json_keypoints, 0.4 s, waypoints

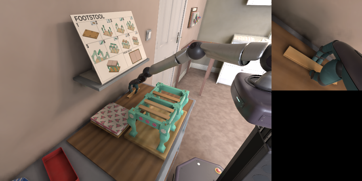R 727 -262 26, 0 0 -100, 98 -20 0, 21, tips 15 30 124, 23 66 125, 6 66 125, -10 42 56, -22 41 51. Base. Camera 376 610 659, 30 -78 -55, -93 -36 1
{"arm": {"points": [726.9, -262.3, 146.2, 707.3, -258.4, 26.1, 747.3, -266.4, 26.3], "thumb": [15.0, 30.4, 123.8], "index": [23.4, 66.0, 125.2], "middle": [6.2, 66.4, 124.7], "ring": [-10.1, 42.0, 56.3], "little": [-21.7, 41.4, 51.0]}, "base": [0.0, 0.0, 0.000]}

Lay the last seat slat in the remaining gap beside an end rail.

{"arm": {"points": [707.7, -258.3, 164.0, 697.8, -256.4, 43.7, 723.3, -261.3, 44.4], "thumb": [15.5, 38.4, 121.3], "index": [22.9, 61.0, 123.7], "middle": [6.2, 62.4, 123.3], "ring": [-10.0, 42.8, 55.9], "little": [-21.1, 41.0, 51.3]}}
